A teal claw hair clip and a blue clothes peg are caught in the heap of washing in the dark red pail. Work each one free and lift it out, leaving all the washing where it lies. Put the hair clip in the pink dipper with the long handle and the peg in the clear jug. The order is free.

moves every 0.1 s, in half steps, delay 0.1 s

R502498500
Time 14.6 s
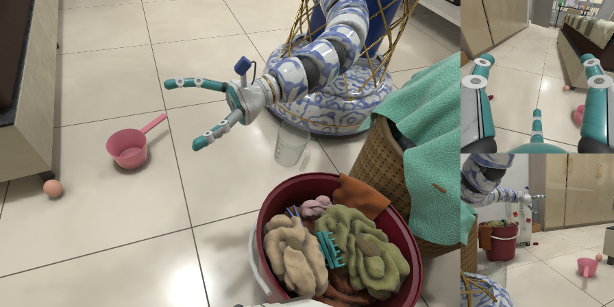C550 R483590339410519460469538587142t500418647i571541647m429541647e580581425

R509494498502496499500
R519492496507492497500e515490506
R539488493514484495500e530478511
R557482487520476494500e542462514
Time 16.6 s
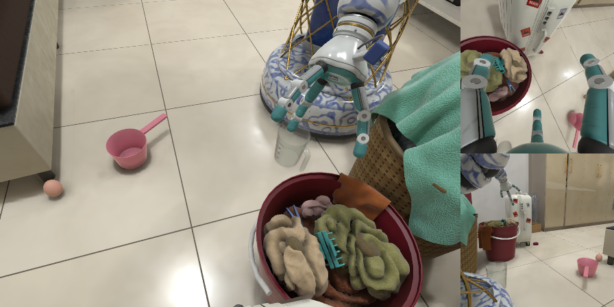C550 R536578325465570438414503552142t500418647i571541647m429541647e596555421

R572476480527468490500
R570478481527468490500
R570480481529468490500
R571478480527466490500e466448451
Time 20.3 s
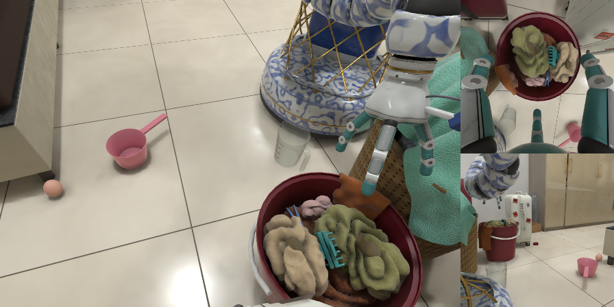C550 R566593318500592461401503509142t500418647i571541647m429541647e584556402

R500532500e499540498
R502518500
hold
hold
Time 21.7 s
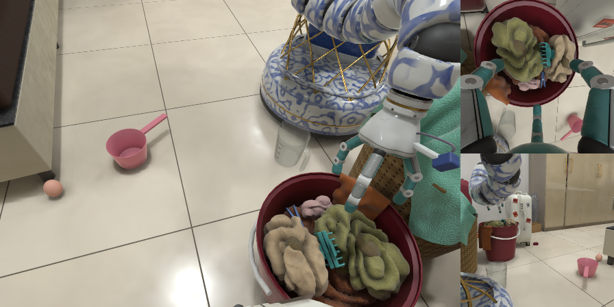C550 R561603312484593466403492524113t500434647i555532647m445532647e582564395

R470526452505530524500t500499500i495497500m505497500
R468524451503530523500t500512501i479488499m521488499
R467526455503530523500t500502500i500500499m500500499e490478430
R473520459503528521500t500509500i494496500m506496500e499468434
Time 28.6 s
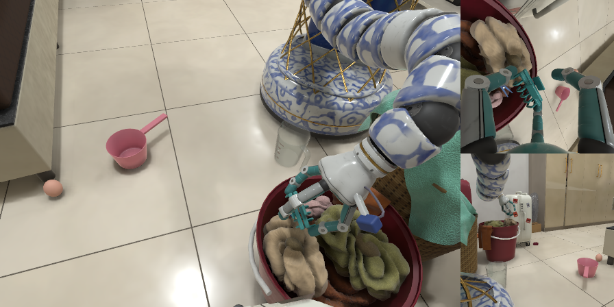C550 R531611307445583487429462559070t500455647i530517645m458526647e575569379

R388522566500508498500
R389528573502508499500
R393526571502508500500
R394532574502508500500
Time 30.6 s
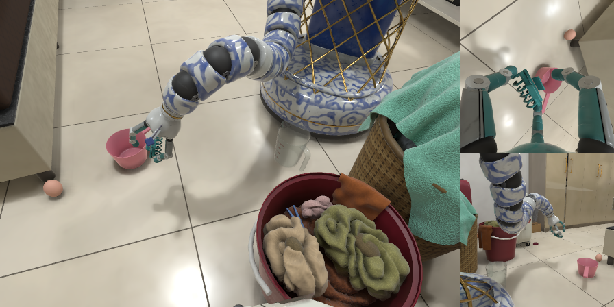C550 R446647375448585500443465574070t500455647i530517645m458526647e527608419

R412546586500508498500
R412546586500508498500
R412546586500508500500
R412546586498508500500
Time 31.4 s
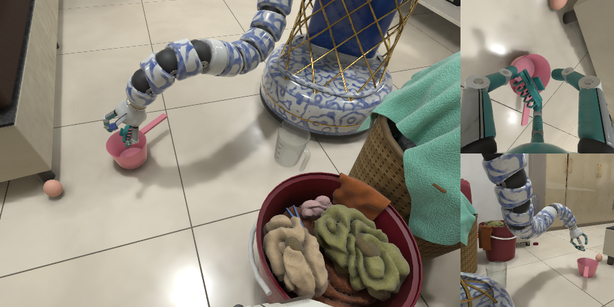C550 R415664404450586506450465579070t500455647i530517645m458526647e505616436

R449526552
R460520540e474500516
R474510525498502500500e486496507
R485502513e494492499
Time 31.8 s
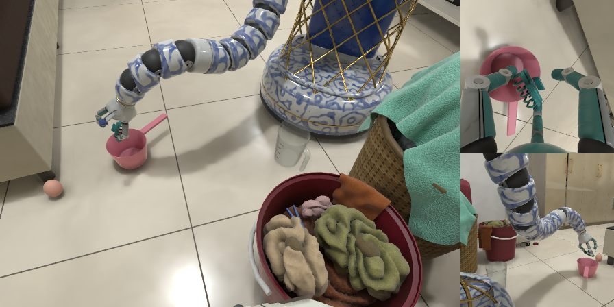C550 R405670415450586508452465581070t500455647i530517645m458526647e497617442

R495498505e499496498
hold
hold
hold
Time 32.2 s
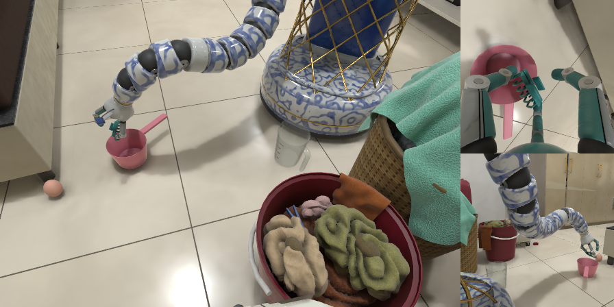C550 R403671416450587507453466581070t500455647i530517645m458526647e497617442

R500498500
R503510497
R504526493
R507542489
R507552489
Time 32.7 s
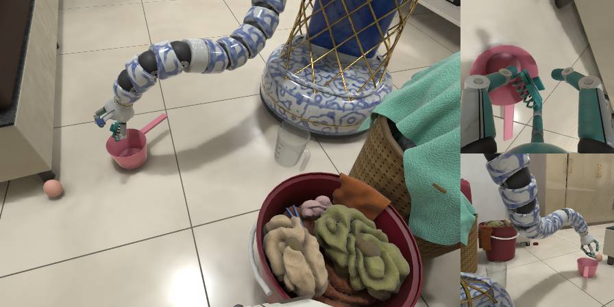C550 R403673416450587507453466581070t500455647i530517645m458526647e497617442

R504556491
R503554497498498501500
R502544499
R502532500
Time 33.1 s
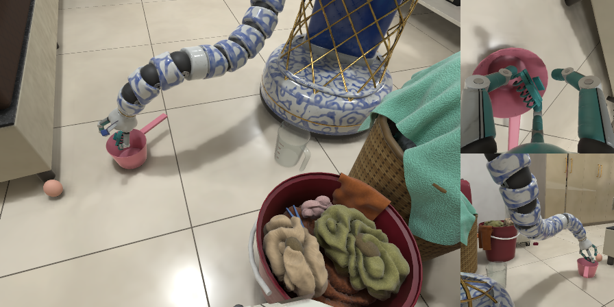C550 R404683414450586507453466581070t500455647i530517645m458526647e497620442

R500516500
hold
R500500500
hold
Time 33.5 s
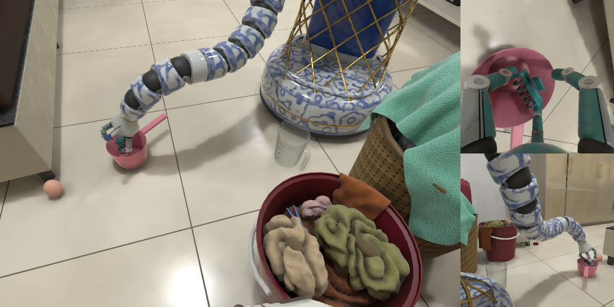C550 R404687414450586507452466581070t500455647i530517645m458526647e497622443

hold
Rt500504499m504494499
Rt500499500m500500501
Rt500498500i502501500m498501500
Rt500496500i504502500m496502500
Rt500491500i514508501m492504500
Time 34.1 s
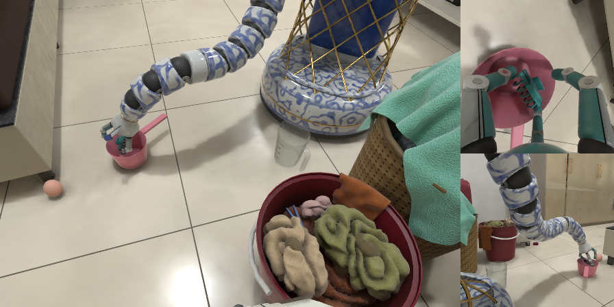C550 R404687414450586506452466581073t500453647i530518645m456527647e497622443

Rt500493500i514508501m493503500
Rt500496500m498500500
Ri506503500m503498499
Ri503502500
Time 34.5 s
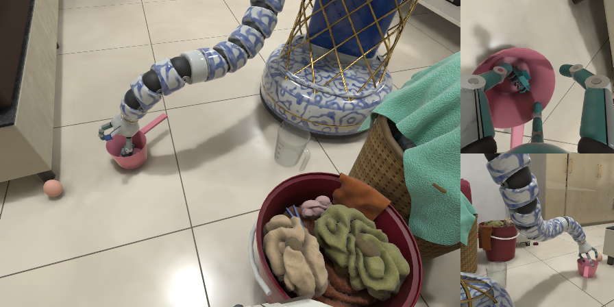C550 R404687414450586506452466581093t500446647i544525646m450529647e497622443

hold
Rm501499500
hold
hold
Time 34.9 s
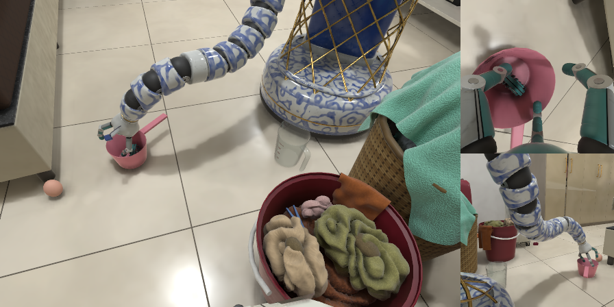C550 R404687414450586506452466581092t500446647i546527646m453527646e497622443

hold
hold
hold
hold
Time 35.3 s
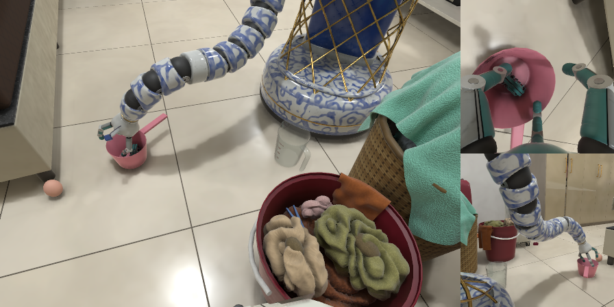C550 R404687414450586506452466581092t500446647i547527646m453527646e497622443

hold
R502474500t500511500i489494500m511494500
R502448499500502500500
R511414490496508501500t500511500i489494500m510494500
R523398479492516500500t500512500i490494500m510494500
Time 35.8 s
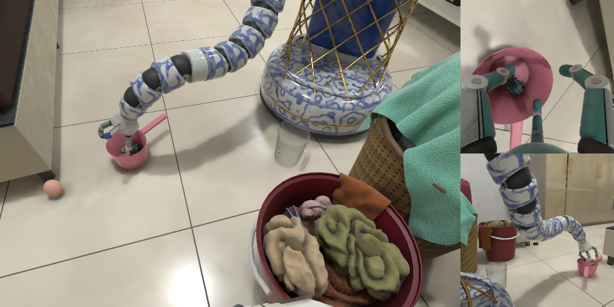C550 R404684414450586506452467581076t500454647i540523646m460523647e497621443

R546398463484524500500t500512500i490494500m510494500
R565410450480532499500t500512500i490494500m510494500
R581428437476536496500t500503499i496498499m504498499e557468452
R588438432476538496500t500507498i492495498m508495498
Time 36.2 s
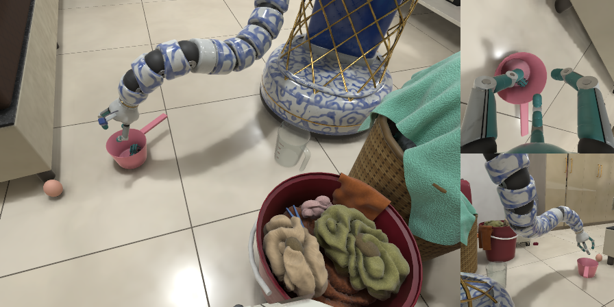C550 R410667409451587505462474589049t500468647i528516646m471516647e504614437

R590448431475538494500t500502500i499499500m501499500
R590452431473538494500t500505499i496497499m505497499
R590456431473538492500t500500501i501500501m500500501
R590458431474536490500t500502500i497499500m503498500
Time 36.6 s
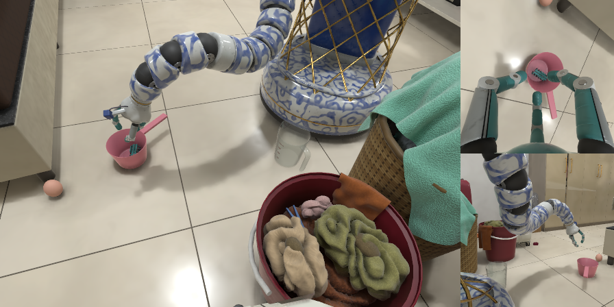C550 R425657397454589501483490598039t500472646i524514646m476514646e514609429

R590460431474536488500t500498501i502501501m498501501
R588460432472534487500t500499501i501501501m499501501
R585460434472534487500e550466471
R585460434472534487500e548468472
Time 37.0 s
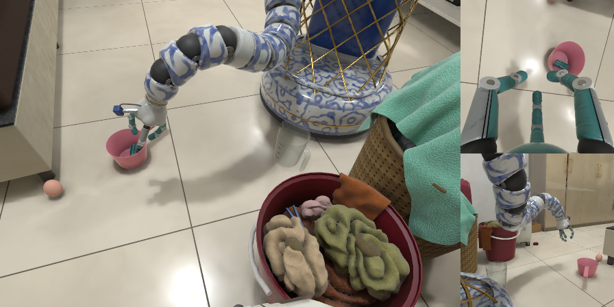C550 R441651385459591496504506600039t500472647i524514646m476513646e525602422

R583458435473536485500
R583458435475536484500
R583460435475534482500
R585460434475534482500
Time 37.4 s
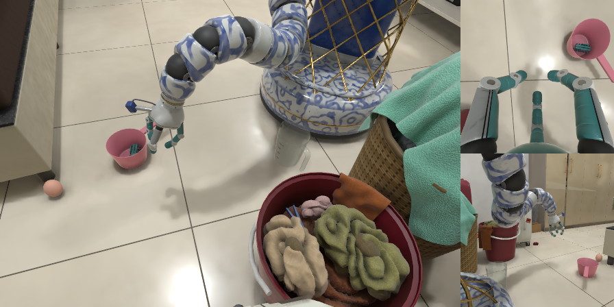C550 R455644374465593488526521594040t500472647i524514647m476514647e533596417

R583460435475534482500
R583458435476534480500
R583458435476534480500
R583458435478534478500
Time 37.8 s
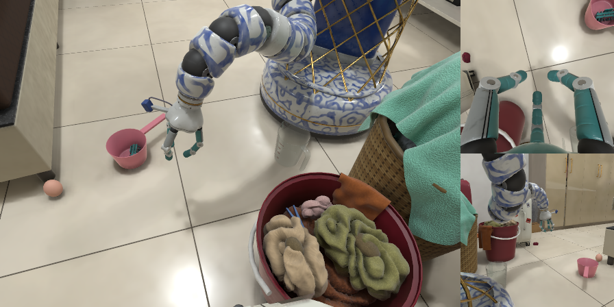C550 R470638362472594481547531583040t500472647i524514647m476514647e541588413

R585460434478534478500
R585460436481534477500
R589462435481536477500
R589464437483536476500
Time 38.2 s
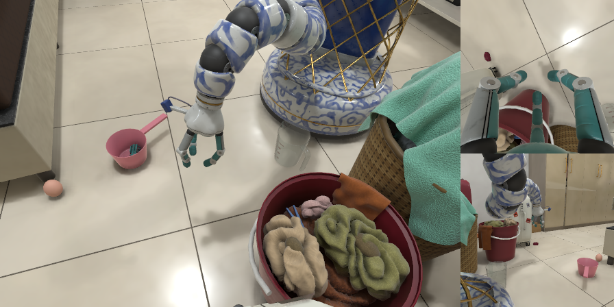C550 R485631350479594474566533567040t500472647i524514647m476514647e547581410

R593466436483536476500
R595468438485536476500
R596472440489536475500
R598476443494534472500
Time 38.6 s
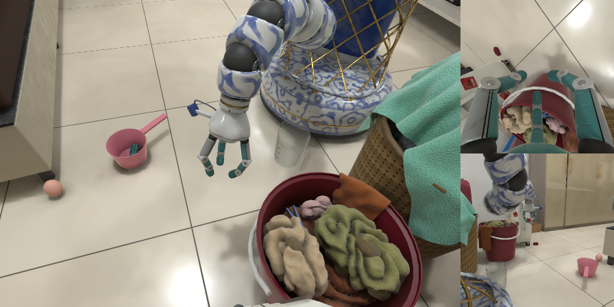C550 R500625339486594469583528547040t500472647i524514647m476514647e553575408

R594482448501534469500e497506462
R591490454509530469500
R592496460516528469500
R596506467522524468500
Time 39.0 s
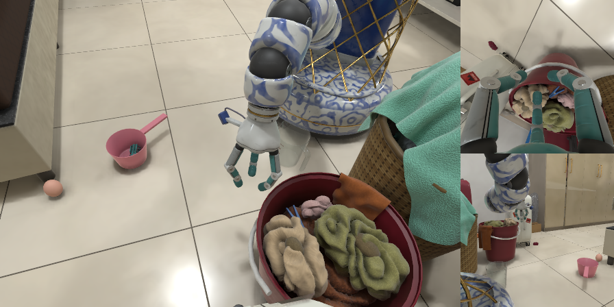C550 R517623330495595470595514530040t500472647i524514647m476514647e554574404

R587512477523514471500
R584520485523504472500
R569516487520498478500
R555514492515498481500
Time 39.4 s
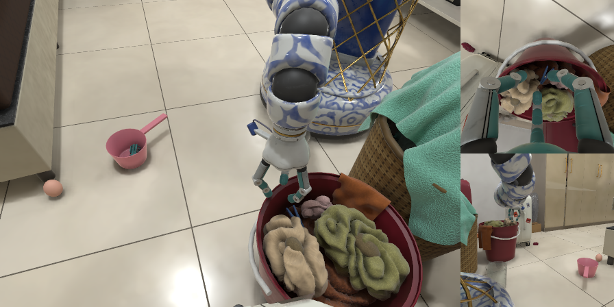C550 R533625325509598483598494520040t500472647i524514647m476514647e546570398

R536508496509498488500
R517502498
R508502500503500497500
hold
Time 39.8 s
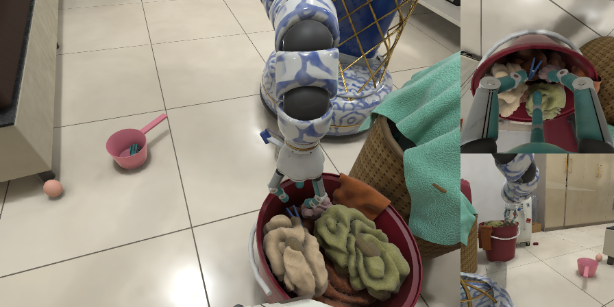C550 R540626324517598490597485520040t500472647i524514647m476514647e540568394

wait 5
R502500500
hold
hold
hold
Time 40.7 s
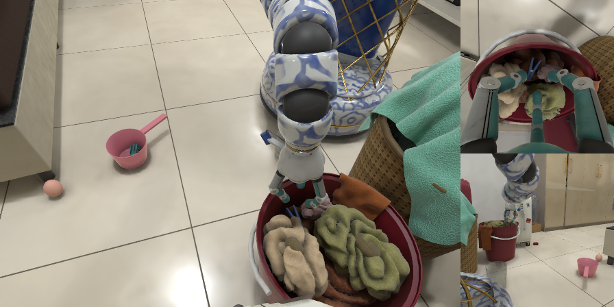C550 R541627324518598491597484519040t500472647i524514647m476514647e539568394

R502512499500498500500e489500502
R505528495e481500504
R506542493500496498500e467500502
R508548494e473508500
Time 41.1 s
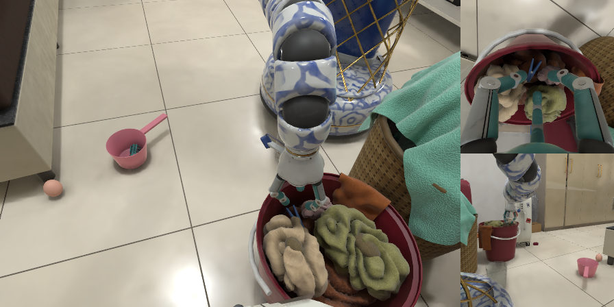C550 R541630323518598492597484520040t500472647i524514647m476514647e537568394

R506552493e482516500
R506550493498498500500
R507546496
R507540496
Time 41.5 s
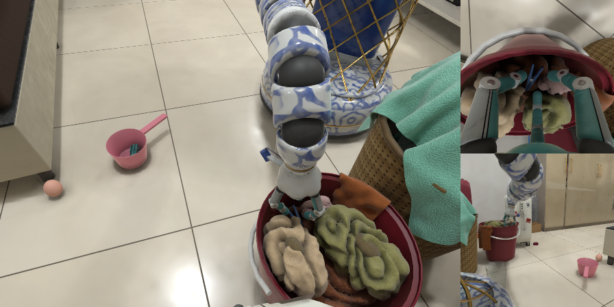C550 R543639322519598492596483522040t500472647i524514647m476514647e534569393

R507530497
R506524499
R504514499
R504508499m498502500
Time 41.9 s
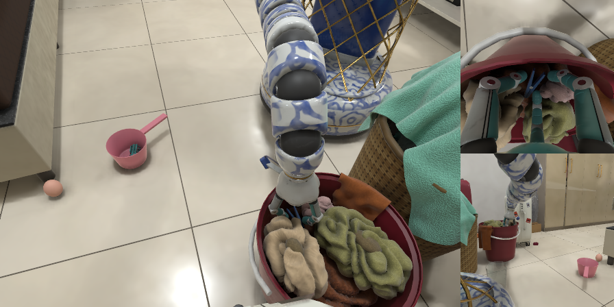C550 R543644322519598492596483522039t500472647i524514647m477512646e534573394

hold
Rm497503500
hold
Rm497503501
hold
Rm497503501
